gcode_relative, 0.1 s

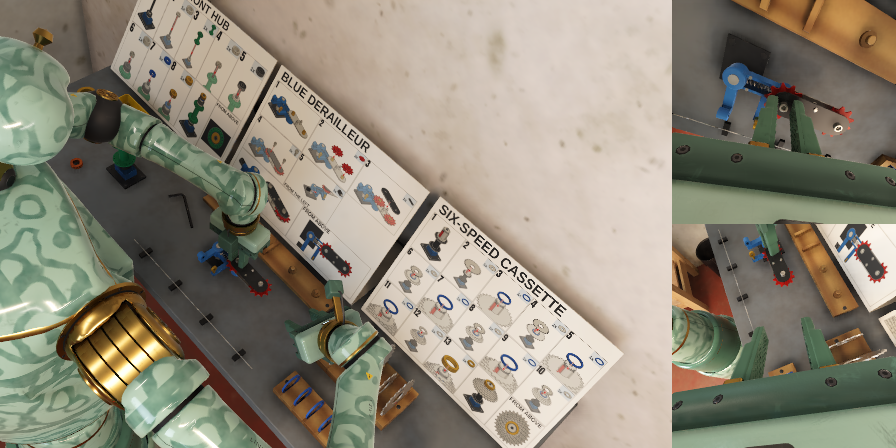R 367 -236 170, 15 69 -71, 98 -21 1, 38. L 407 -18 73, 0 0 -100, 18 -98 0, 15. Base. Camera -140 -610 1314, 49 34 -80, 71 -69 14

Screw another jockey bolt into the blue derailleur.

T2 G91 G1 X0.4 Y-0.1 Z-0.1 A-0.1 B0.0 C12.9 S15.5
